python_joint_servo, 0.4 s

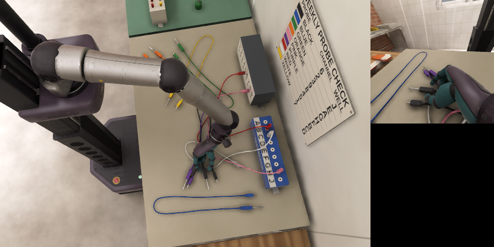R joints 15 94 -3 51 140 -75 26, 469 -299 24, -2 -67 -74, -100 3 0, 15, tips 15 26 124, 15 68 126, 6 43 74, -10 40 66, -21 39 59. Torso joints 929. Base. Camera 422 -490 1168, 0 33 -94, 99 -14 -5
arm.servo_j([0.255, 1.648, -0.057, 0.896, 2.446, -1.311, 0.456])
arm.gripper.move(0.015)
arm.move_thumb(0.015, 0.026, 0.124)
arm.move_index(0.015, 0.068, 0.126)
arm.move_middle(0.006, 0.043, 0.074)
arm.move_ring(-0.010, 0.040, 0.066)
arm.move_little(-0.021, 0.039, 0.059)
torso.move(0.929)
base.move(0.000, 0.000, 0.000)

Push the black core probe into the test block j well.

arm.servo_j([0.214, 1.572, -0.038, 0.998, 2.450, -1.314, 0.502])
arm.gripper.move(0.014)
arm.move_index(0.015, 0.068, 0.125)
arm.move_middle(0.006, 0.044, 0.074)
